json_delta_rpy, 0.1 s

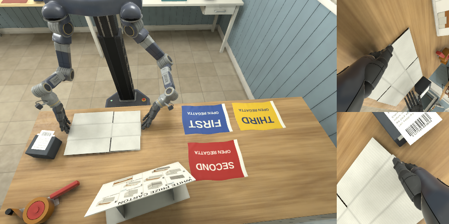R 556 -145 885, 17 85 -50, 39 -52 -76, 28, tips 55 104 74, 26 141 101, 4 153 102, -17 144 98, -40 122 85. L 550 230 912, 23 -97 11, -38 2 93, 28, tips 55 -104 74, 26 -141 100, 4 -152 103, -17 -144 98, -40 -122 86. Base. Camera 1059 351 1745, -54 6 -84, 6 100 3

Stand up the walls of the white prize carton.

{"right": {"position": {"x": -0.6, "y": 0.7, "z": 0.5}}, "left": {"grip": 0.31, "middle": {"middle_x": -0.3, "middle_y": -1.6, "middle_z": -2.1}}}
